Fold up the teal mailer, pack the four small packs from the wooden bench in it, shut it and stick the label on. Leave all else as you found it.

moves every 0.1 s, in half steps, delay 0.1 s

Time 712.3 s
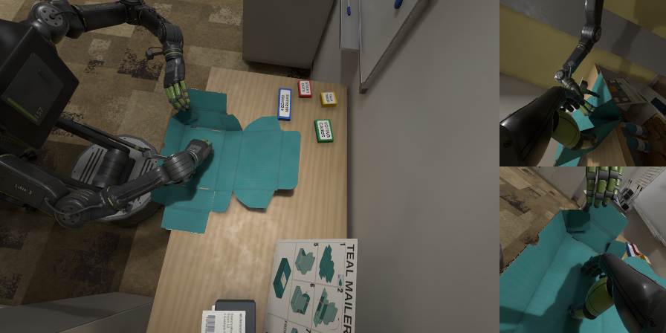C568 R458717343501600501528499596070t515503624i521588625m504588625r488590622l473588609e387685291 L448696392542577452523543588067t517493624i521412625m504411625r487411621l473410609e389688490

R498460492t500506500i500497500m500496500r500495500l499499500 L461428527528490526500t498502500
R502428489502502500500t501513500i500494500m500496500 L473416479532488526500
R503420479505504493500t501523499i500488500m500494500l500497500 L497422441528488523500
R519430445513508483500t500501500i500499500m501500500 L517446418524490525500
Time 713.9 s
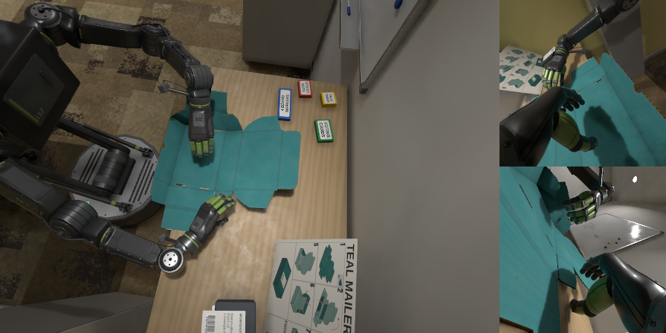C568 R485713298572560536509441581055t515512624i521582625m504582625r488583622l472585609e381690285 L462708352499600500500500600070t515496624i521411625m504411625r487410621l473410609e422677435

L498560500
L498544500
L498536502
Rt501499500 L498528502
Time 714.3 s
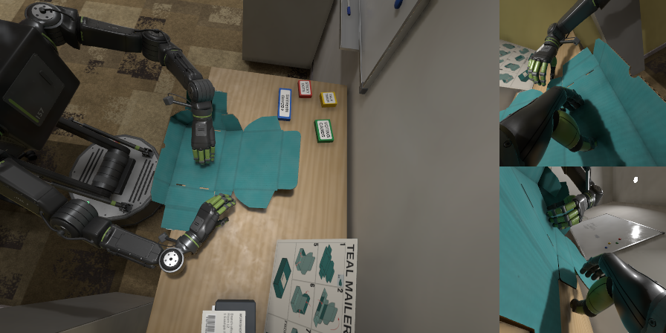C568 R485713298572560535509442581054t514512624i521582625m504582625r488583622l472585609e381690285 L462718352500600500500500600070t515496624i521411625m504411625r487410621l473410609e420681435

L499536504
L499540504
Li500499500m500497501
R502502502
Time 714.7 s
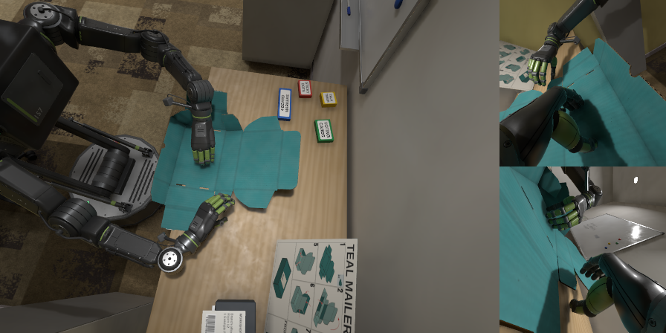C568 R484713298572560535509442581055t515512624i521582625m504582625r488583622l472585609e382689285 L462718352501600499500501600070t515498624i521412625m504413624r487410621l473410609e420682435

Lt500497501i500498500
Lm500496501
Lt499496501
Li499497501m500495502
R504502499 Lt499496501
R506504499 Lt499496501m499494502
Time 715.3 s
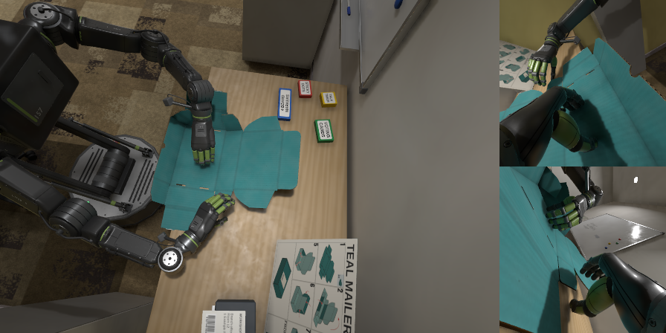C568 R484713298572560535509442581055t515512624i521582625m504582625r488583622l472585609e382689286 L462718352501600499500501600070t515497624i521412626m504412625r487410621l473410609e420682435

Lt499496501i499497500
hold
R502502502 Lm500498500
R503502503502500500500 Lt500490500i500502500m500501500
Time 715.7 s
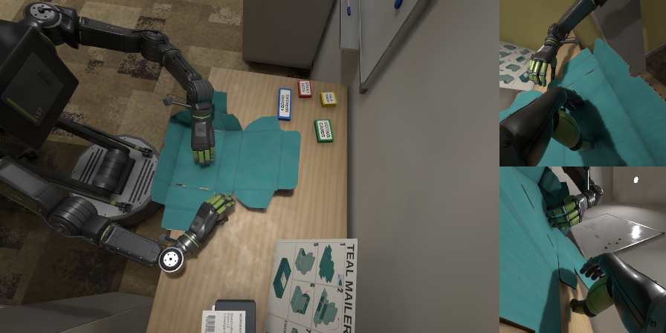C568 R484713298572560535509442581054t515512624i521582625m504582625r488583622l472585609e383688286 L462718352501600500500500600070t515496625i521412626m504412625r487410621l473410609e420682435

R504502518504498499500 Lt501481499i500506500m500504500
R504500536504496499500t500499501 L499542506t501476499i500509500m500505500
R500492539504496499500 Lt501478499i500508500m500504500
R495480532t501501500i500499500m500499500r500499500l500499500 Lt500482500i500506500m500502500
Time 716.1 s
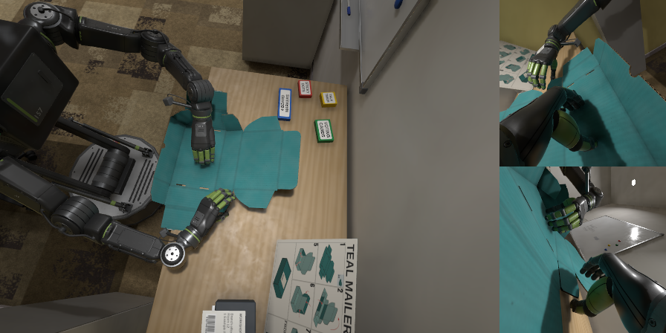C568 R484712304571559538507440580056t514511625i521582625m504582625r488583622l472585609e381692287 L462718352501600500500500600068t515496625i521412626m504414625r487410621l473410609e420682435

R492464526501502504500t501506500i500497500r500494500l500494500 Lt500487500i500504500m500501500
R490454531498504511500t502516499i500493500m500497500 Lt500490500i500503500m500499500
R495454542494506520500t503524497i500490499m500495499e481500478 Lt500492500i500501500
R501458549490510527500t502524495i500489498m500494499e495480477 Lt500493500m500498500
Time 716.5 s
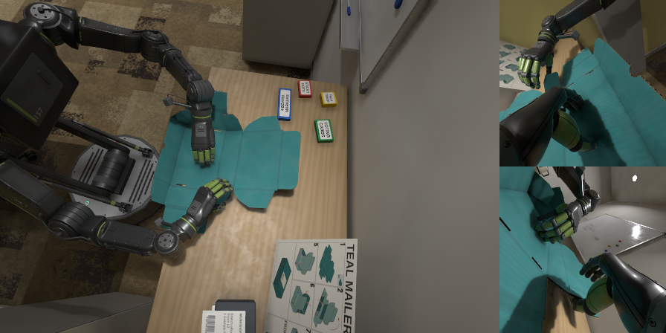C568 R482704311567566534514443581039t515522624i521575625m504579625r488577622l472579609e377696283 L462718352501600500500500600069t515497624i521412625m504414625r487410621l473410609e420682435

R506472556488508527500t501516496i500494499m500496499 Lt500495500
R514488562487502525500t499489502i500503501m500498501r500498500l500498500
R515504560488498519500t499481503 Lt500496501m500497501
R516516554490496512500t499480503 Li499500500
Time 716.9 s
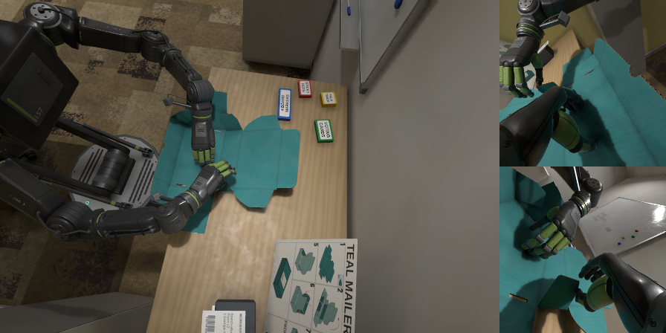C568 R483701324555580525526455586036t515523624i521573625m504575625r488575622l472577609e382689285 L462718352501600499500501600069t515497624i521412625m504414624r487410621l473410609e420682435

R511518532t500488501 Lt500497501
R504506509t501490500i500505500m500503500r500504500l500504500
R494492475504502499500t502489500i500508500m500507500r500507500l501506500
R485476442507506496500l500505500
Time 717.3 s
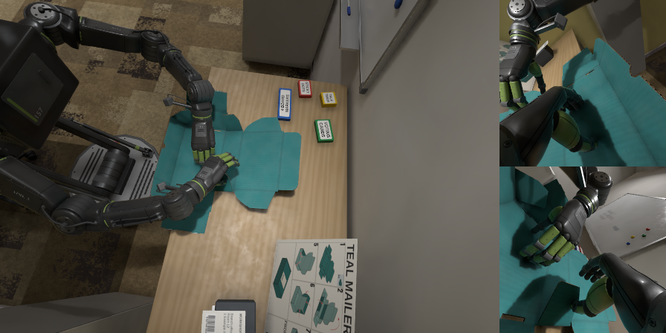C568 R484703327552582524526457587052t514510624i521576625m504577625r488577622l472579609e383689288 L462718352501600500500500600069t515497624i521412625m504414625r487410621l473410609e420682434

R467462423513506493500l500504500
R447454419517504492500t500505500 Li500499500
R423460431516496490500t499508500e428526436
R400474448515484486500e417534440
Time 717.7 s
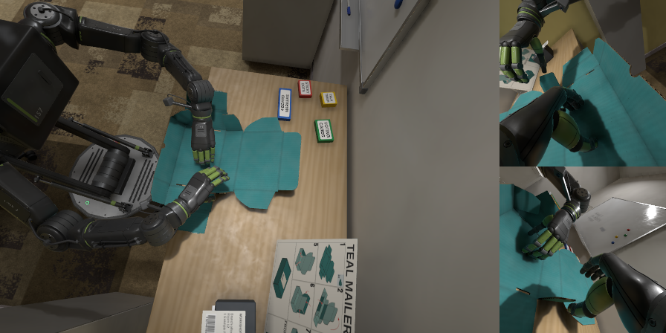C568 R472693310558575532525446580059t515508625i521582625m504582625r488582622l472585609e371693274 L462718352501600500500500600069t516497624i521412625m504414625r487410621l473410609e420682434

R384496464513472485500t500504500
R376514476510462488500
R374528487508460488500
R378536494506462489500
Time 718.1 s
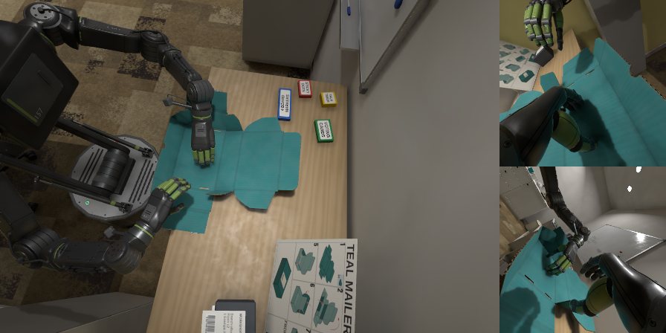C568 R444694304556565552499438579055t515511625i521582625m504582625r488582622l472585609e352702266 L462718352501600500500500600069t515497624i521412625m504414624r487410621l473410609e420682435

R391544506504472491500e421530487
R407550516503482495500e418528489
R425558523502490498500e424528498
R444562523500496498500e436526506
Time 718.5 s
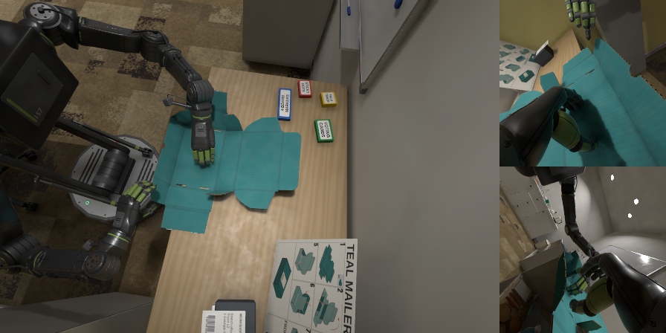C568 R424703306552561560485437577055t515512625i521582625m504582625r488582622l472585609e338707263 L462718352501600500500500600069t515497624i521412625m504414625r487410621l473410609e420682435

R477546542e468522513
R511522567e506520519
R532498550501498504500
R541480511501500506500
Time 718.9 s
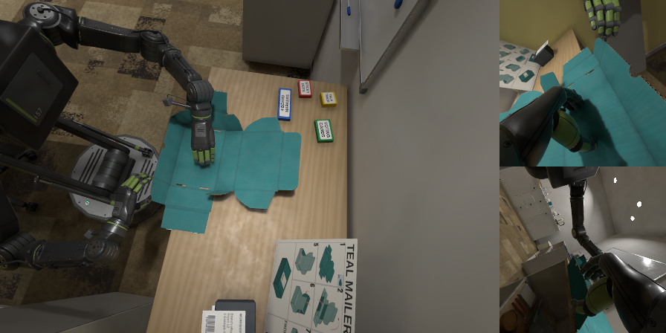C568 R421711316551561561483438576055t515512625i521582625m504582625r488582622l472585609e331712266 L462718352501600500500500600069t515497624i521412625m504414624r487410621l473410609e420682435

R549472489502500508500
R554468486500502510500
R557470500499502515500
R559474518498504517500
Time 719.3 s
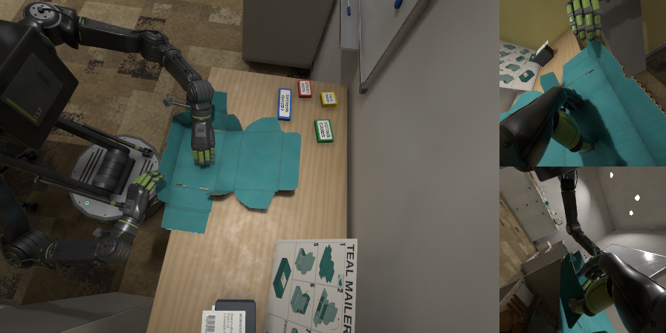C568 R432704315546565561489436576055t517511625i521582625m504582625r488582622l472585609e346708267 L462718352501600500500500600069t515497624i521412625m504414624r487410621l473410609e420682435

R551478538495504515500t498500500
R539482549495504513500t497501499
R525490556496504511500
R513498559496504509500
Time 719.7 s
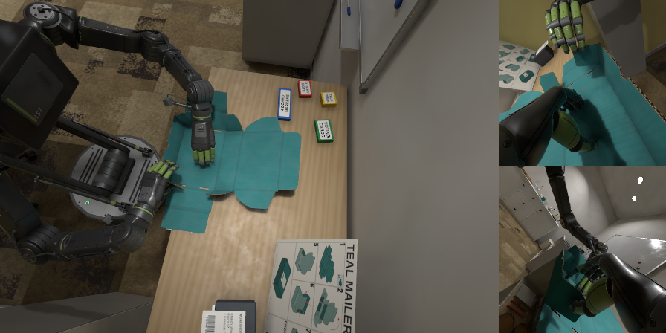C568 R440700325540571557498438579056t515510624i521582625m504582625r488582622l472585609e356705271 L462718352501600500500500600069t515497624i521412625m504414624r487410621l473410609e420682434

R502504555495502507500t499503500e507498503
R492506549497502505500
R492506530
R498504509t501502500
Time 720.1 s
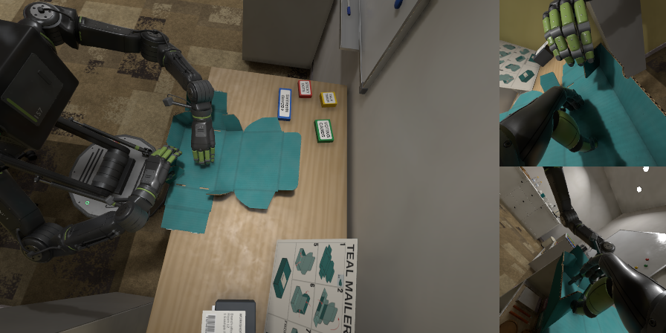C568 R439701334538575555502440580055t513511624i521582625m504582625r488582622l472585609e357705271 L462718352501600500500500600069t515497624i521412625m504414624r487410621l473410609e420682434

R501496475501498496500
R502490442504496491500
R492494416507496484500t502501501
R479500404507494478500t501500501
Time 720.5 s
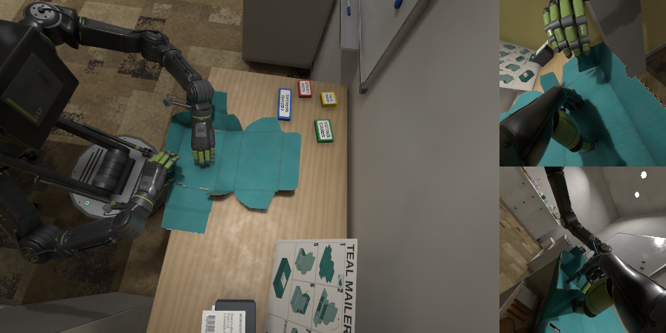C568 R438700323543570558496438578054t514513624i521582625m504582625r488582622l472585609e353705269 L462718352501600500500500600069t515497624i521412625m504414624r487410621l473410609e420682434

R457522407508492470500t501499500
R438548415507492466500
R436564424506490462500
R445570434504490460500
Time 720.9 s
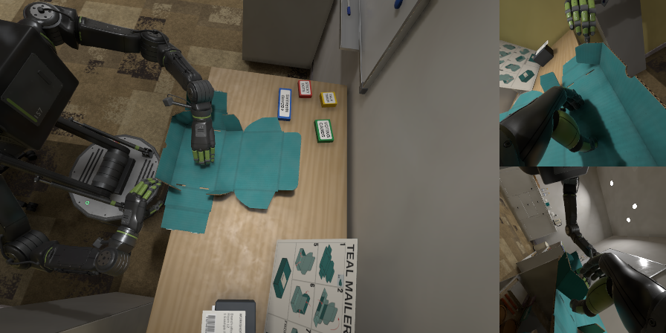C568 R427707304555553564475437574054t515512624i521582625m504582625r488582622l472585609e339711267 L462718352501600500500500600069t515497624i521412625m504414624r487410621l473410609e420682435

R468572458503492467500e472520510
R492570483499494476500
R506548499497498486500
R507520503
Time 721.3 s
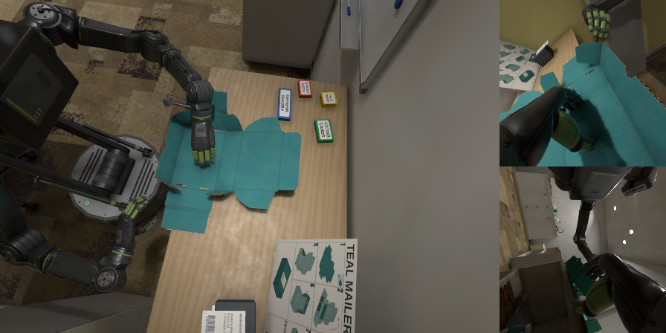C568 R423720299562541567460443572054t515512624i521582625m504582625r488582622l472585609e336715270 L462718352501600500500500600069t515497624i521412625m504414624r487410621l473410609e420682435

hold
hold
R528498498
R551496497
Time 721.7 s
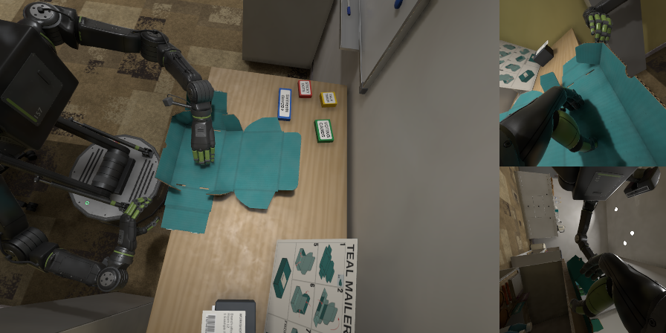C568 R425721298563541566460444572054t515512624i521582625m504582625r488582622l472585609e338715270 L462718352501600500500500600069t515497624i521412625m504414624r487410621l473410609e420682435

R551490499
R537478502499502504500
R524458505496506511500
R518440506495508515500
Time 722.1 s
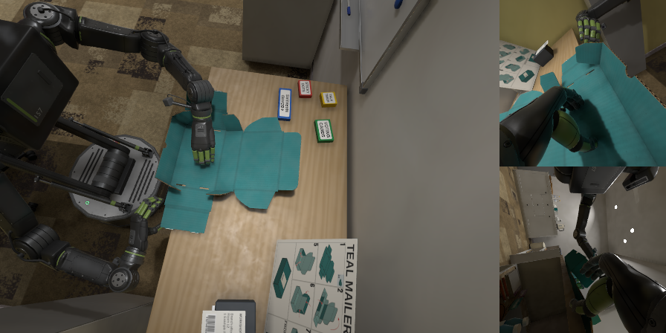C568 R432717298562543566462443573055t515512624i521582625m504582625r488582622l472585609e345712271 L462718352501600500500500600069t515497624i521412625m504414624r487410621l473410609e420682434

R516432517492512518500t499500500e492476475
R517432531486516521500
R521438551482518522500
R527448568480520523500
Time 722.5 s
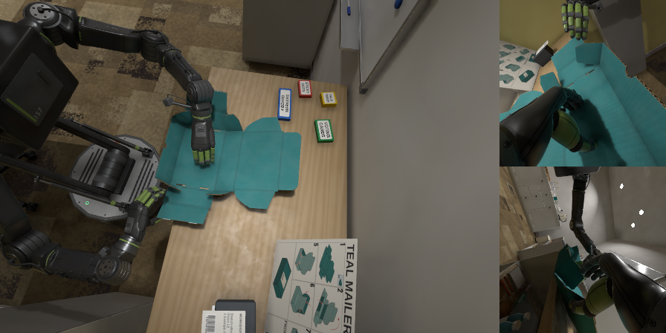C568 R436703303561557555478445581056t516511624i521582625m504582625r488582622l472585609e345707266 L462718352501600500500500600069t515497624i521412625m504414624r487410621l473410609e420682435

R527462576480520523500
R526476578482518520500
R522492573485516514500t499503500
R519506567486512511500
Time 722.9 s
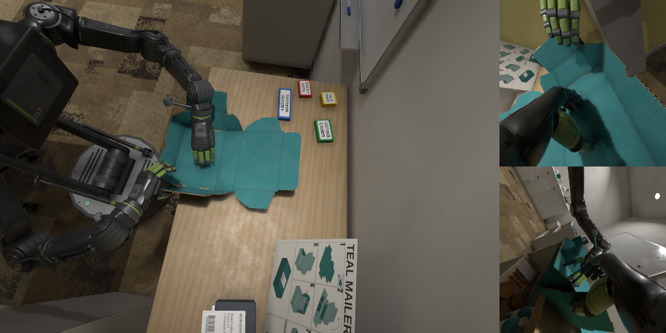C568 R441697320557575534501458591057t514510624i521582625m504582625r488582622l472585609e352701265 L462718352501600500500500600069t515497624i521412625m504414624r487410621l473410609e420682434

R516516562492506508500t500504501
R513520557495504505500
R508520545t502504501
R505516534498502500500t503504500
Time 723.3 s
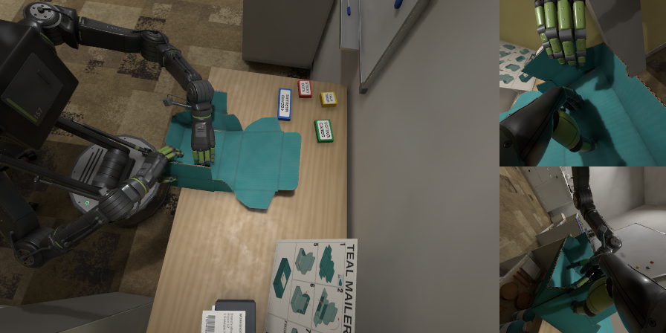C568 R443700330554579528506463593056t512510625i521582625m504582625r488582622l472585609e356701267 L462718352501600500500500600069t515497624i521412625m504414624r487410621l473410609e420682434

R504512520t504505500
R503506503t505505500
R497488476504498501500
R489472449506496499500t506502500i500503500m500503500r500503500l500502500e477482472
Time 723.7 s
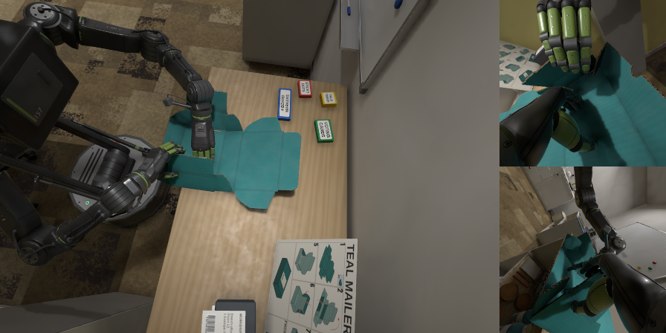C568 R443701333555579527506464593055t513511625i521582625m504582625r488582622l472585609e357702269 L462718352501600500500500600069t515497624i521412625m504414624r487410621l473410609e420682434

R482474426506496499500e466482467
R479486413506496499500t502500499m500502500
R477498405508494500500t500499499
R473498408507494505500t498505500i500494500m500494500r500494500l500494500
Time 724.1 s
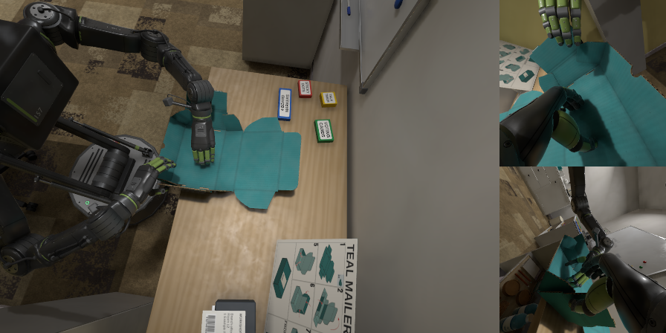C568 R438696316555577533503459591057t518512624i521584625m504584625r488585622l472587609e350699263 L462718352501600500500500600069t515497624i521412625m504414624r487410621l473410609e420682434

R460478423497502515500i500488500m500488500r500488500l500488500
R452452449487510525500t498505500i500489500m500489500
R474430493480512531500t499504500i500495500m500495500r500495500l500496500
R505422534477510534500t499503500i500498500m500498500r500498500l500498500
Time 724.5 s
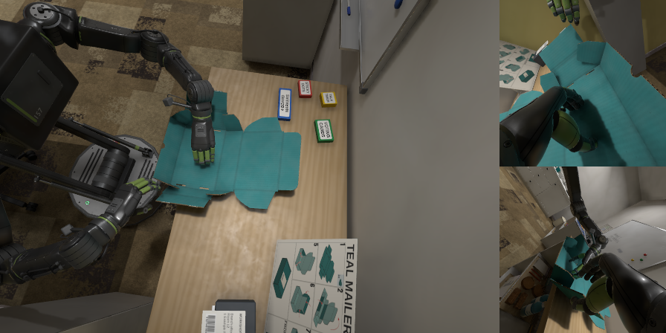C568 R428687302543587525513466593040t515518624i521573625m504573625r488573622l472575609e345689255 L462718352501600500500500600069t515497624i521412625m504414624r487410621l473410609e420682435

R531436557477508528500t500503500l500499500
R548458561480508519500i500498500m500499500
R576484538482506510500t501510498i500493499m500497499
R603502512484504502500t500504500i500497500m500498500
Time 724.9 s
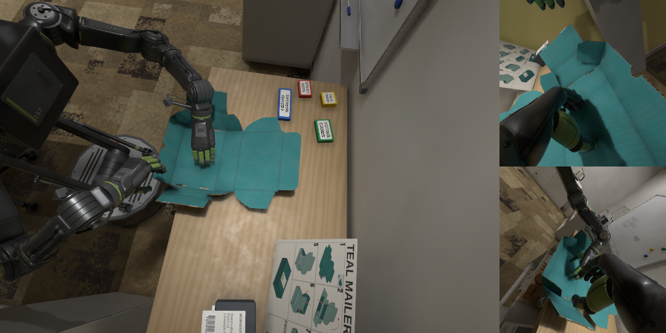C568 R435677312530595510522483596036t515521624i521571625m504572625r488573622l472574609e361680259 L462718352501600500500500600069t515497624i521412625m504414624r487410621l473410609e420682434

R623514493485502499500t499499500i500502500m500501500
R628520484485500499500t499496501
R608526486487498499500m500501500
R582532490490498500500
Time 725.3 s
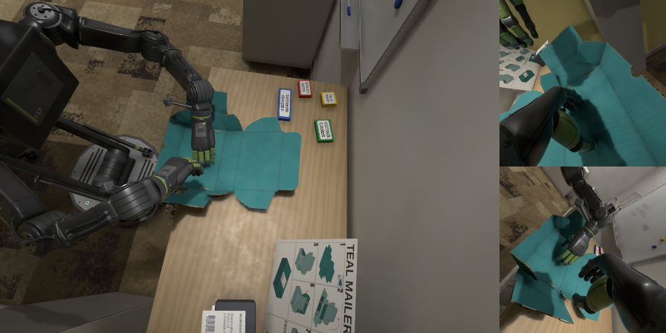C568 R463681310529596499522495597035t515522624i521572625m504572625r488573622l472574609e382669277 L462718352501600500500500600069t516497624i521412625m504414624r487410621l473410609e420682434

R558544493495496503500
R542558497497494505500
R533564499499492504500
R524554499499494504500
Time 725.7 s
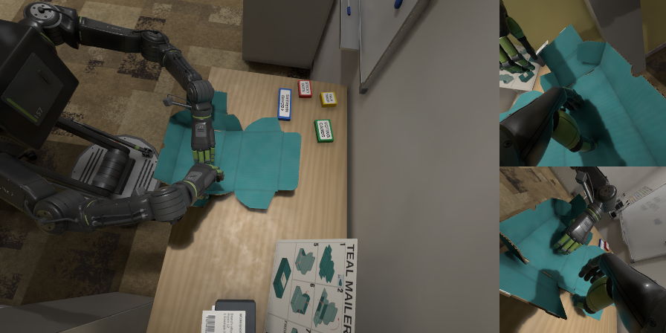C568 R473692309525597497518498598035t515522624i521572625m504572625r488573622l472574609e389666287 L462718352501600500500500600069t516497624i521412625m504414624r487410621l473410609e420682434

R514530499
hold
R502502500500500500500
hold
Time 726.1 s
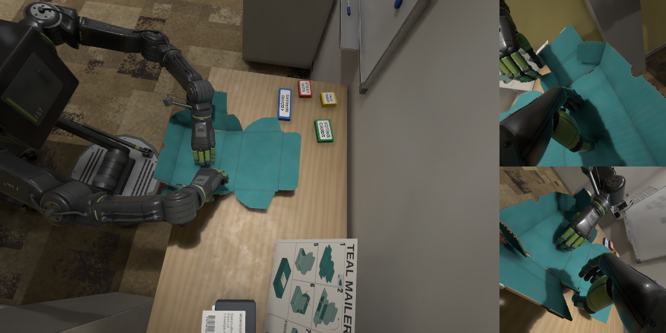C568 R474696309524597497517499598035t515522624i521572625m504572625r488573622l472574609e391666290 L462718352501600500500500600069t516497624i521412625m504414624r487410621l473410609e420682434

hold
R510518500t500501500r500499500l500499500
R520536500t501506499i500497500m500499500r500498500l500498500
R525542503t500502500i500498500m500498500
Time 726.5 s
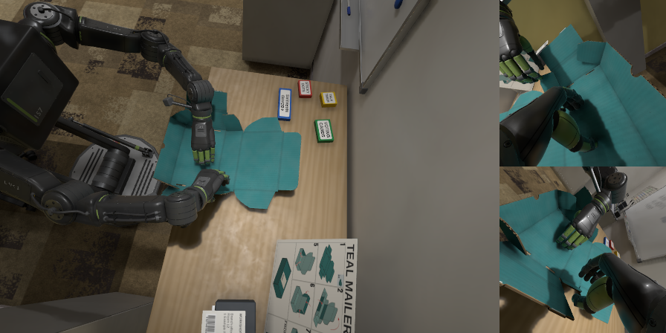C568 R476700309524597497517498599033t515523624i521571625m504572625r488572622l472574609e392665293 L462718352501600500500500600069t516497624i521412625m504414624r487410621l473410609e420682434

R523540503t501509498i500495499r500496500l500497500
R514528507t500502500i500498500r500497500l500497500
R506510511t501514496i500492498m500496499r500495500l500495500
R505500515t499500501i500497500m500495500
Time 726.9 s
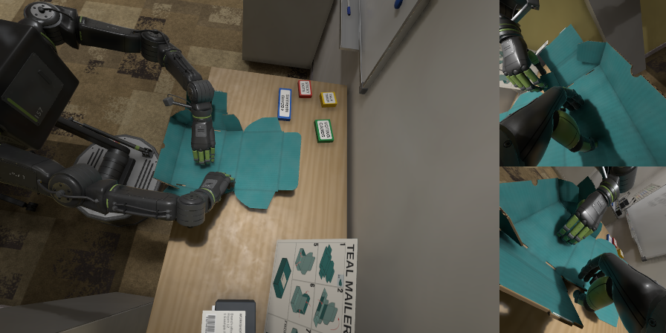C568 R479706311524597497517498598022t516531623i521566625m504569625r488567622l472570609e395662301 L462718352501600500500500600069t516497624i521412625m504414624r487410621l473410609e420682434

R506496519t499499502i500497501r500495500l500495500
R504496518t499497502m500496500r500495500l500495500
R503498512t500502500i500497500m500496500r500495500l500495500
R501500504t500505500i500494500m500496500r500495500l500495500
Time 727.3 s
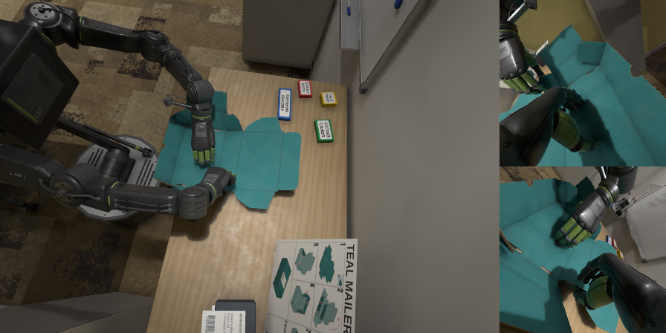C568 R480705314524597497517499599019t515530624i521564626m504564625r488562622l472564609e395663301 L462718352501600500500500600069t516497624i521412625m504414624r487410621l473410609e420682434

R500500502m500496500r500495500l501495500
Rt500504500i500495500m500496500r500495500l501494500
Rt500505500i500494500m500496500r500494500l500495500
R498500500499500496500t500505500i500494500m500496500r500494500l500495500
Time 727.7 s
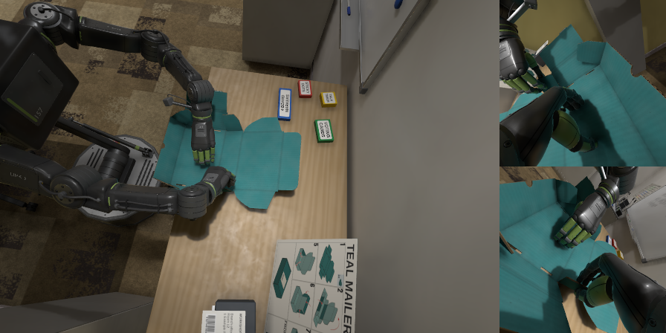C568 R480705314524597497517499598007t515535625i521556626m504558625r488555622l473556609e395664300 L462718352501600500500500600069t516497624i521412625m504414624r487410621l473410609e420682434

R486500503498500490500t500505500i500494500m500496500
R478500503497500488500t500506499m500496500l500498500e464556430
R474500504499500486500t500501499i500498499m500496500e461546437
R465502508500500482500t501508498i500493498m500499500r500498499l500496500e448552434
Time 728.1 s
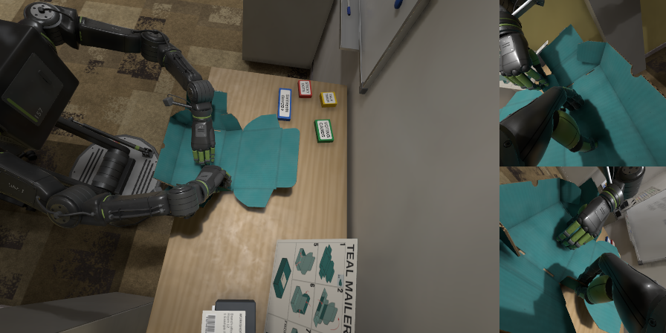C568 R476704315533594495517499599001t514537625i521552626m504554625r488551622l472553609e388675287 L462718352501600500500500600069t516497624i521412625m504414624r487410621l473410609e420682434

R455504508497500478500t504525490i499486494m500496497r500497498
R452508506497498478500t507540479i498481491m500493495r501495498
R455512508498498480500t508544474i497478489m501491495r501495498
R458518505498500482500i497477488m501492496l500499500
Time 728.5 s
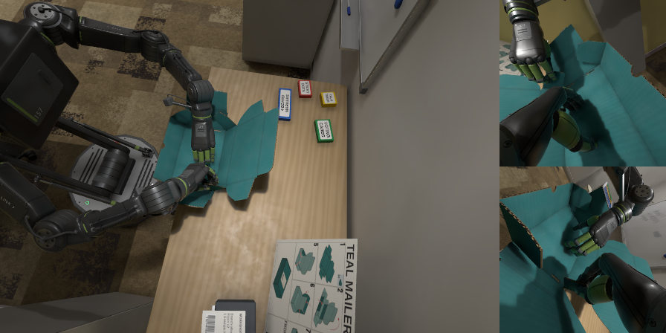C568 R467705317549587493516498599000t513539624i521551626m504552624r487552622l472550609e375685274 L462718352501600500500500600069t516497624i522412625m505414624r487410621l473410609e420682434

R464522504497498484500t509542475r501493497
R474526504495494487500r501492496
R484530503490490490500i497476487
R492538502484482493500
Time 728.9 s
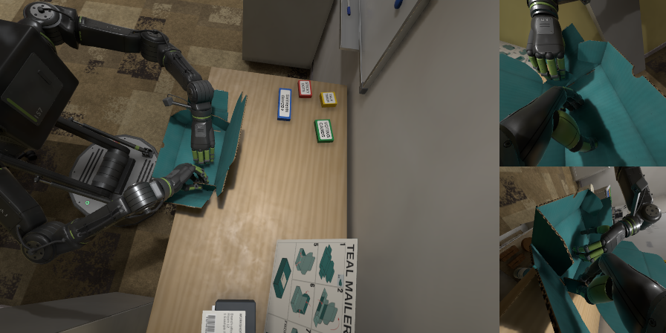C568 R462708317560579492513500599000t513540624i521551626m505552623r487551621l472549609e368690270 L462718352501600500500500600070t515497624i522411625m505414624r487410621l473410609e420682434

R496546501481478496500i497475487r502495498 L502528508t500498500
R502552500481480498500 L502498508500500502500t500499500i500499500m500496501r500499500l500498499
R508548498485484499500 L501462506498502498500t500498500i500502500m500500501r500505500l500503500
R506538499490492502500 L503422503492502490500t501486500i500509500m500506500
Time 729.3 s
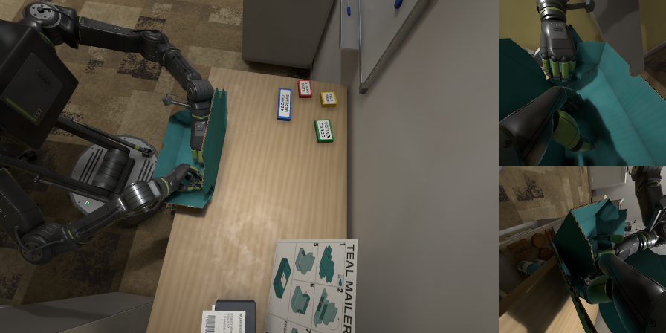C568 R461712318568573492498513599000t515541624i521553626m505551623r488548620l472549609e366692269 L461715353501600500501500600070t515496624i521411625m504411625r487411621l473412610e421681435

L505400505484504475500t502468497i499518500m500511499
R503536497 L506398511475510452500t500499500i500502500m500502500l499496499e497480562
L513406513471512445500t499509500l499496499
L523428511479510462500l499498499
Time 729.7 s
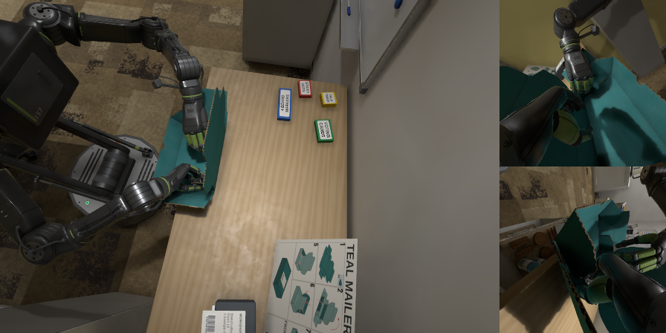C568 R461712318568572492497514599000t515540624i521553626m505551623r489548620l472549609e366692269 L463695354527595486508513599047t516480624i521421625m504417625r487415621l473414610e421677443

R503536497497498507500 L540450504487506480500m500499500l499499499
L562466494t500502500l499498499
L575476488l499497499
L577480485
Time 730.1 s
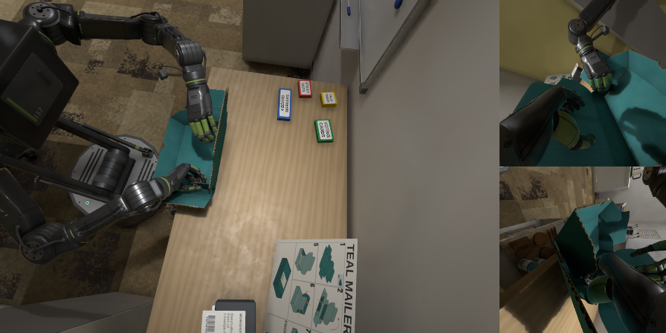C568 R461712318568573492497514599000t515540624i521553626m505551623r489548620l472549609e367692269 L476684353539589477514519597060t515491624i521416625m504415625r487415621l475416611e422673442

L547488492498500500500l497496498
L484498502494500501500l497496498
R502536498 L431504511488500501500l498496498
L397510515484500503500l498496498e475544583
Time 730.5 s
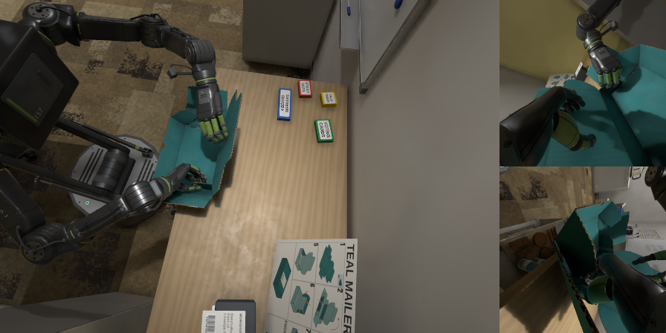C568 R461712318568573492497514599000t515541624i521553626m505551623r489548620l472549609e367692269 L477682353538589474514522596060t515491624i521416625m504415625r487415621l474416610e422672440

L383512516483502506500l498495497
L381514516483504506500l499497499
L387518515482506504500l499497499
L394526513482508500500l500501500
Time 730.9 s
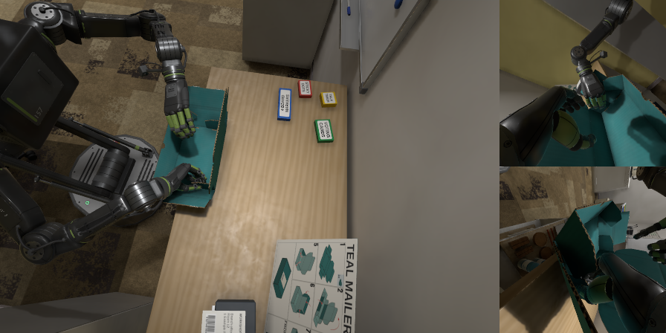C568 R461712318568573492497514599000t515540624i521553626m505551623r489548620l472549609e367692269 L449685356536584460516537592060t515491624i521416625m504415625r487415621l472411609e414684460

L403532513479510498500t500497500i500502500m500501500r500503500l501504500
L411540514477512497500t501489499i500506500m500503499
L421546515476518495500t500497500i500502500m500501500l500502500
L432552515478530493500t500501500m500502500
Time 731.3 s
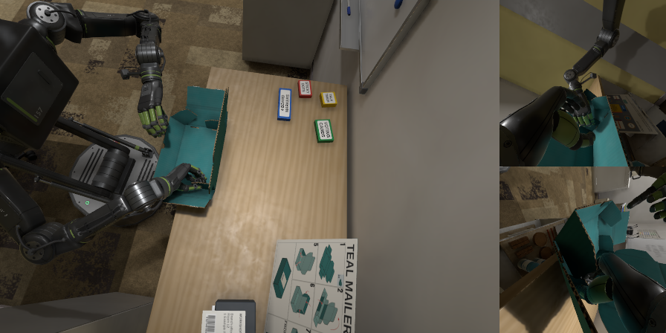C568 R461712318568573492497514599000t515540624i521553626m505551623r489548620l472549609e367692269 L431691358535576445524549584051t515485624i521420625m504417625r487418621l473415609e405692470

L444554514479538490500e442552527
L458558513480536492500m500501500e441570503
L475560510482530494500
L506552501491518496500
